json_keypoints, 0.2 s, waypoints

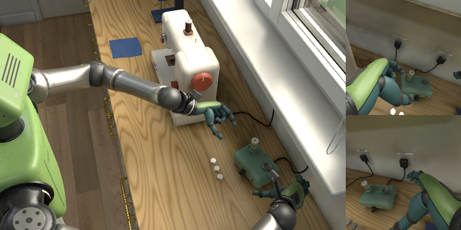R 717 -199 139, 0 69 -72, 100 0 -1, 96, tips 15 -27 115, 21 120 115, 4 121 116, -12 121 113, -28 115 94. L 658 30 172, 35 -68 -65, -89 -46 1, 40, tips 15 -9 124, 15 -84 126, 6 -44 74, -10 -40 66, -21 -39 60. Camera 210 -652 1144, 23 62 -75, 94 -35 0
{"right": {"points": [717.1, -281.9, 225.5, 658.9, -198.5, 139.3, 774.9, -199.0, 138.6], "thumb": [15.4, -27.0, 114.5], "index": [21.2, 120.0, 115.4], "middle": [3.8, 121.0, 116.1], "ring": [-12.2, 120.7, 112.6], "little": [-27.5, 114.7, 94.4]}, "left": {"points": [616.4, 111.3, 249.8, 631.7, 16.0, 172.5, 684.8, 43.9, 171.9], "thumb": [15.3, -9.1, 124.4], "index": [15.2, -84.1, 125.7], "middle": [6.5, -43.9, 74.2], "ring": [-9.8, -40.2, 66.0], "little": [-21.4, -39.2, 59.7]}}

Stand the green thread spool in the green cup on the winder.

{"done": true}
